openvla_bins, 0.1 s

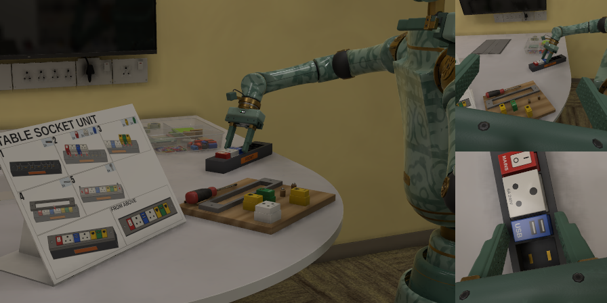R 27 -13 2178, -28 93 -24, -84 -12 52, 52. L 384 -229 1395, -53 -13 84, 82 18 54, 110. Base. Camera 545, 0 -97 -23

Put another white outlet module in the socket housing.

128 126 128 128 128 128 120 128 128 128 128 128 128 255 128 128 128
